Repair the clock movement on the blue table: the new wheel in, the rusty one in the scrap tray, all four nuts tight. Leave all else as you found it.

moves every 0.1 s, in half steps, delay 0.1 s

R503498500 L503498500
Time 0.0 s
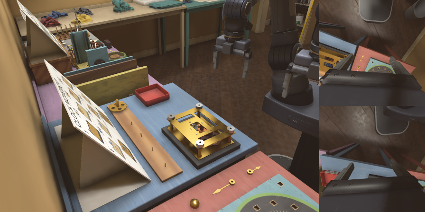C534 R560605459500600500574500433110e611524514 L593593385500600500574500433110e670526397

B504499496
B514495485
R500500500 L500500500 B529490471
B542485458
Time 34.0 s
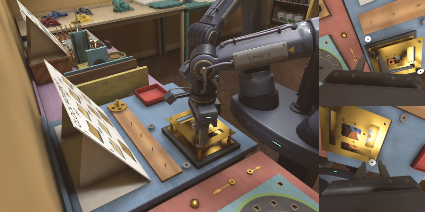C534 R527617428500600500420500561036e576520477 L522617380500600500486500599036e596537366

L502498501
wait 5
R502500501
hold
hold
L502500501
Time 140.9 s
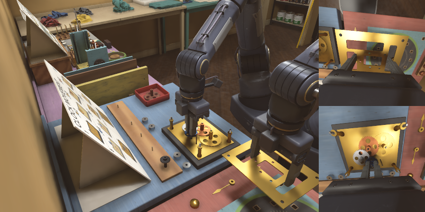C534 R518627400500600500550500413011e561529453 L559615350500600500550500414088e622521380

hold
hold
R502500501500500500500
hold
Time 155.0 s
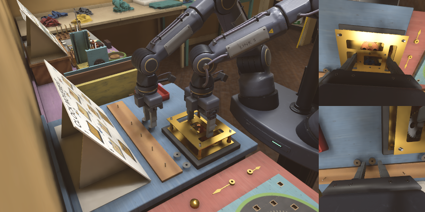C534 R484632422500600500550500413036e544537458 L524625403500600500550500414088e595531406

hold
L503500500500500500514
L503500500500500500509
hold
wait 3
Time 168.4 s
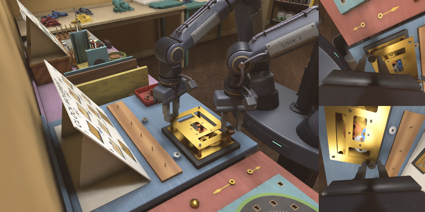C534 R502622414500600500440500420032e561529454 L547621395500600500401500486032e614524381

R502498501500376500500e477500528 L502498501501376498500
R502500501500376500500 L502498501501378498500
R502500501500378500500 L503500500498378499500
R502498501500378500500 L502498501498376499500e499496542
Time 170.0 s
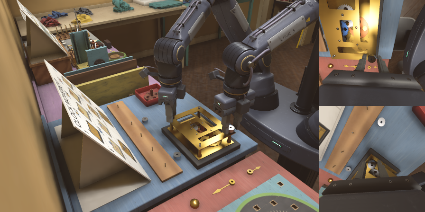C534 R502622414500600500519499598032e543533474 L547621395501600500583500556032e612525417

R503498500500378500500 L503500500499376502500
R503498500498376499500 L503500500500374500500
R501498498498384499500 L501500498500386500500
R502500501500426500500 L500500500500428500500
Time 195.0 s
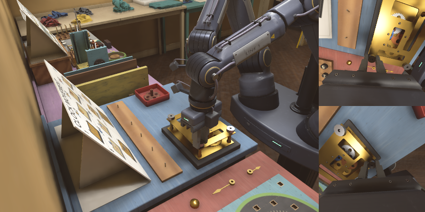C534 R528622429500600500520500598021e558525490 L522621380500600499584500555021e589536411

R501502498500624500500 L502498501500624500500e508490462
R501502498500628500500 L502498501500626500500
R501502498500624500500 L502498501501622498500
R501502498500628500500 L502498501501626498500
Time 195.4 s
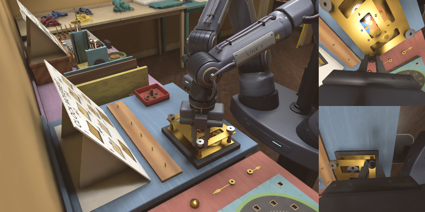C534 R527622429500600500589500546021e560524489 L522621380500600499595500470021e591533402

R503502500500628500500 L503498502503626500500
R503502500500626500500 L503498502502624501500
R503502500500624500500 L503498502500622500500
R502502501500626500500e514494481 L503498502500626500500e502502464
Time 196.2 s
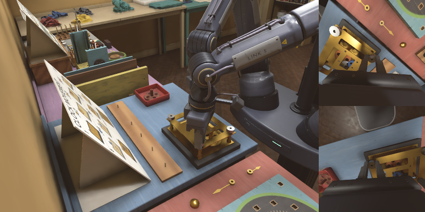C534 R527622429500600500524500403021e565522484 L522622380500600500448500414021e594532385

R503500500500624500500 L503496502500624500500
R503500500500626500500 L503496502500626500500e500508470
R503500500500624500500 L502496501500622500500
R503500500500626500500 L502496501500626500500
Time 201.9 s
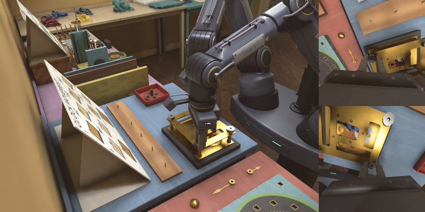C534 R527622429500600500420500560021e555526492 L522621380500600500486500599022e586542421

hold
hold
R503498500500528500500 L502500501500526500500
R503498500500576500500 L502500501500574500500
R503498500500610500500 L502500501500612500500
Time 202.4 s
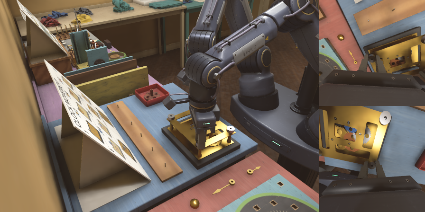C534 R527622429500600500430500571021e555526492 L522621380500600500500500600021e586541420

R503498500500620500500 L502500501500622500500
R503498500500624500500 L502500501502624501500
R503498500500626500500 L502500501502624501500
R503498500500624500500e515494486 L502500501502624501500e510486460
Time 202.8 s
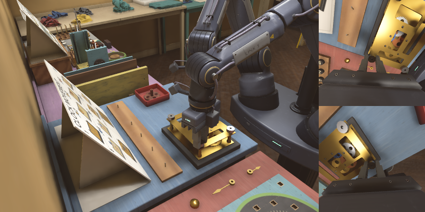C534 R527622429500600500509500600021e557525490 L522621380500600499576500564021e589536412

R503498500500626500500 L502500501502626501500
R503498500500626500500 L502500501502626501500
R503498500500626500500 L502500501503626500500
R503498500500626500500 L502500501501626498500
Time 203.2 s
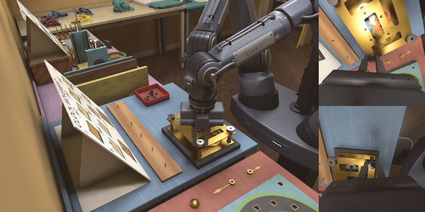C534 R527622429500600500584500555021e560524488 L522621380500600499598500480021e591533403

R503498500500624500500 L502500501500624500500
R503498500500626500500 L502500501502626501500
R503498500500624500500 L503500502502624501500
R503498500500626500500 L503500502500626500500e503500465
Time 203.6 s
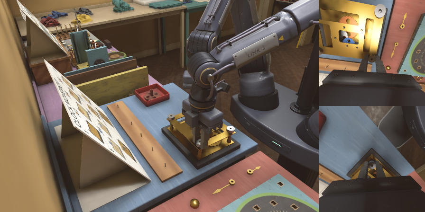C534 R527622429500600500595500469021e562523486 L522621380500600499545500411021e593532394

R503498500500624500500 L503500502500624500500
R503498500500626500500 L503500502501626498500
R503498500500626500500e518496479 L503498502501626498500
R503498500500626500500 L502498501501626498500
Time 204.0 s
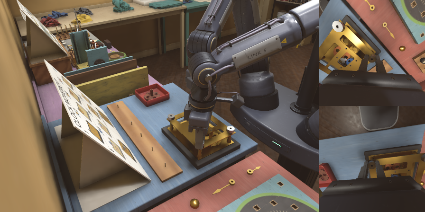C534 R527622429500600500536500407021e565522484 L522622380500600500459500409021e594532386

R503498500500626500500 L502498501502626501500
R503498500500624500500 L502498501502624501500
R503498500500624500500 L502498501500624500500
R503498500500624500500 L502498501500624500500e497508473
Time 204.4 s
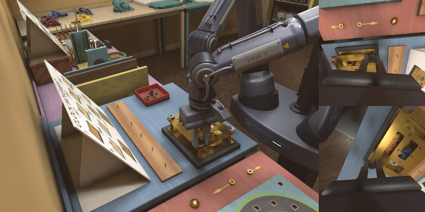C534 R527622429500600500449500414021e569521480 L522622380500600500403500476021e595533378

R503498500500624500500 L502498501500624500500
R503498500500626500500 L502498501500624500500
R503498500500626500500 L502498501501624498500
R503498500500626500500 L502498501501626498500
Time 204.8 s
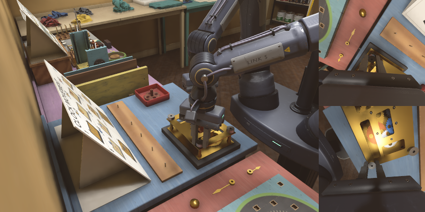C534 R527622429500600500401500486021e573520476 L522622380500600500420500560021e595535372

R503500500500626500500e539502454 L502498501500626500500
R503498500500596500515e542504449 L502498501502598501515
R503498500500548500511 L502498501500550500511
R503498500500514500500
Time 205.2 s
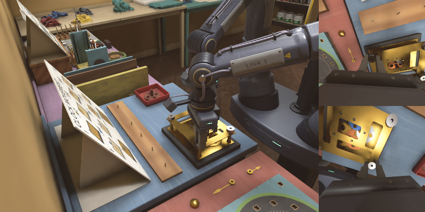C534 R527622429500600500419500559021e580520468 L522622380500600500485500599021e595538366

hold
hold
hold
R500500503500472500500 L502500501500472500500
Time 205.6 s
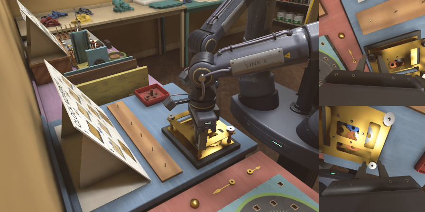C534 R528622429500600500420500561032e581521467 L522622380500600500486500599032e595538366

R500500503500426500500 L502500501500426500500
R500500503500390500500 L502498501500390500500
R502498501500378500500 L502498501500378500500e501486533
R502498501500378500500 L502498501500378500500
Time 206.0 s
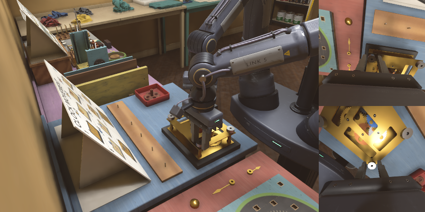C534 R527622429500600500400500508032e577520471 L522622380501600500435500576032e595537368

R502498501500376500500 L502498501500376500500
R502498501500374500500 L503498500500374500500
R503498500500376500500 L503498500500376500500
R503498500500376500500 L502500501500376500500
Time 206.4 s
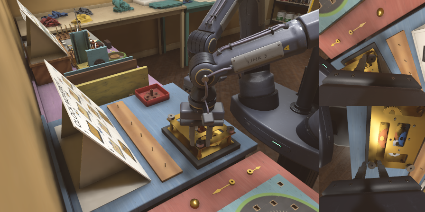C534 R527622429500600500431500427032e572520477 L522622381500600501400500497032e595534375

R502500501500374500500 L502500501500374500500
R502500501500376500500 L502498501500376500500e495494541
R502498501500374500500 L502498501500374500500
R502498501500378500500 L502498501498378499500
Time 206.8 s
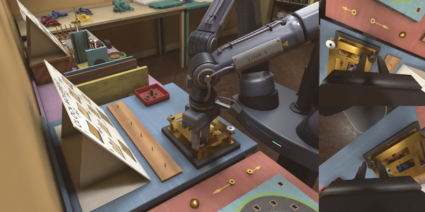C534 R527622429500600500514500401032e567521481 L522622381500600500440500420032e594533382

R503498500500374500500 L503500500498374499500
R503500500500378500500 L503500500500376500500
R502500501500376500500 L503498500500374500500
R502498501500376500500 L503498500500376500500
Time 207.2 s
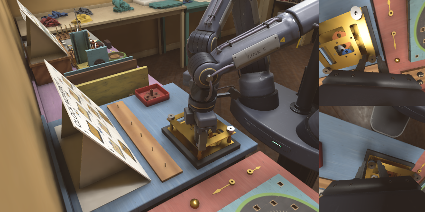C534 R527622429500600500586500449032e564522485 L522622380500600500526500403032e594532390

R503498500500376500500 L502500501500378500500e490504545
R503498500500374500500 L502500501500376500500
R502500501500376500500 L502498501500376500500
R500500500502374501500 L503498500500374500500
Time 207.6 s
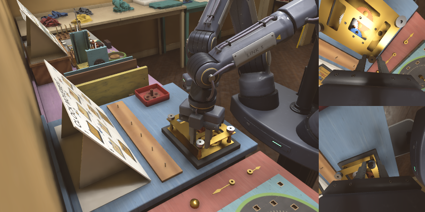C534 R528622429500600500593500536032e561523487 L522622381500600500591500459032e592533399

R503498500500376500500e493504502 L503500500500376500500
R503498500500378500500 L503500500500378500500
R503498500499376502500 L503498500500376500500e486518549
R502498501499376502500 L503498500500376500500
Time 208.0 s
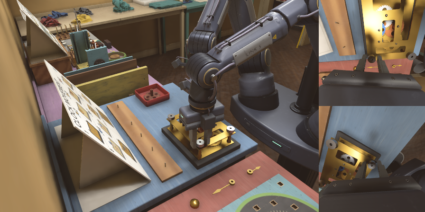C534 R527622429500600500531500595032e559524488 L522622381500600500589500546032e590535407

R502498501500376500500 L502500501500376500500
R503500500500374500500 L503500500498376499500
R501500498500376500500 L501498498498378499500
R503498500500400500500 L503498500500400500500
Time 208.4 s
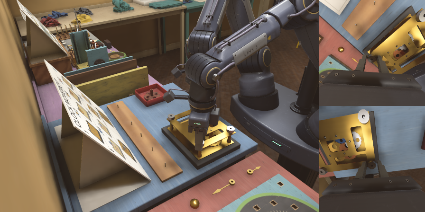C534 R528622429500600500445500584032e557525490 L522622381501600500520500598032e587539417

R503498500500450500500 L502500501499448502500
hold
R503500500500500500500 L503498500500500500500
R502498501500500500500 L503498500
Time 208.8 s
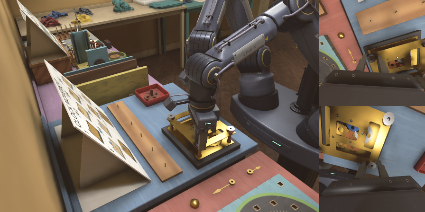C534 R527622429500600500420500561032e556526491 L522622381500600500486500599032e586542421

hold
R503498500
R503500500500500500468 L503498500500500500468
hold
hold
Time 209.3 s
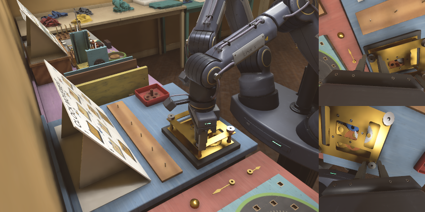C534 R527622429500600500420500560032e556526491 L522622381500600500486500599032e586541421

hold
L502500501
hold
R501498498500528500500 L502500501500528500500
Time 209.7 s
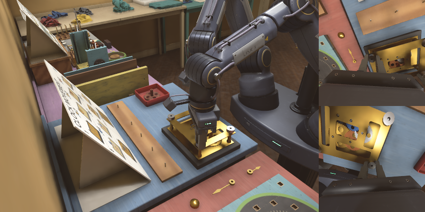C534 R527622429500600500420500560021e556526491 L522622381500600500486500599021e586541421

R501498498500574500500 L502500501500576500500
R501498498500610500500 L502500501500610500500
R501498498500622500500 L502500501502622501500e512480464
R503498500500624500500 L502500501502624501500
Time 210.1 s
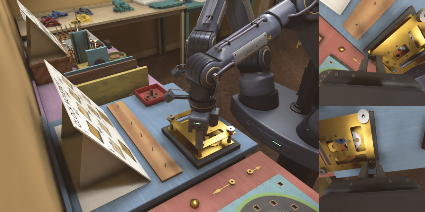C534 R527622429500600500465500594021e557525490 L522622380500600499541500591021e587539416

R503498500500624500500 L502500501502626501500
R503498500500624500500 L502500501502626501500
R503498500500626500500 L502500501502626501500
R503498500500626500500 L502500501503626500500
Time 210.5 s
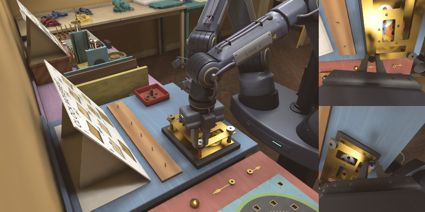C534 R527622429500600500551500586021e559524489 L522622380500600499597500524021e590535408

R502498501500624500500e516494485 L503500502501624498500
R502498501500624500500 L503500502500624500500
R502498501500626500500 L503500502500624500500
R503498500500628500500 L503500502501626498500e504498461
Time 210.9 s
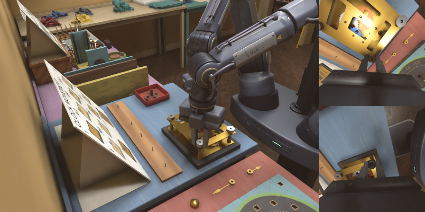C534 R527623429500600500599500514021e562523486 L522622380500600499580500440021e592532398

R503498500500626500500 L503500502501626498500
R503498500500624500500 L503498502501626498500
R503498500500626500500 L503498502501626498500
R503498500500624500500 L503498502501624498500
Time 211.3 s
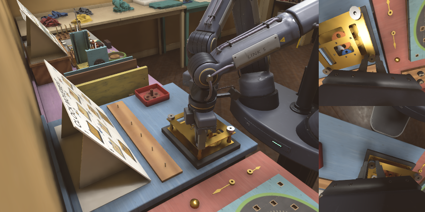C534 R527623429500600500573500431021e565522484 L522622380500600499503499400021e594532390

R503498500500626500500 L503498502503626500500
R503498500500622500500 L503498502503624500500e501506468
R503498500500624500500 L503498502500624500500
R503498500500626500500 L503498502500626500500
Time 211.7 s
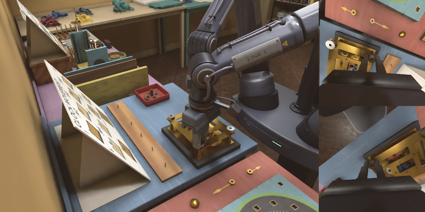C534 R527623429500600500492500400021e567521481 L522622380500600500423500436021e594533382

R503498500500626500500e522496474 L502498501500626500500
R503498500500626500500 L502498501500626500500
R503498500500624500500 L502498501501624498500
R503498500500624500500 L502498501501622498500
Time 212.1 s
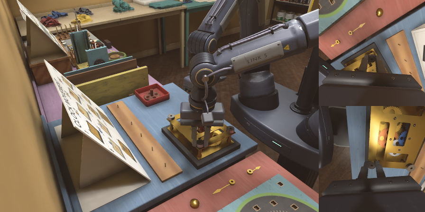C534 R527623429500600500416500445021e572520477 L522622380500600500402500521021e595534375

R503498500500624500500 L502498501500622500500
R503498500500626500500 L502498501502626501500
R503498500500624500500e536504454 L502498501500626500500
R503498500500596500515 L502498501500598500514
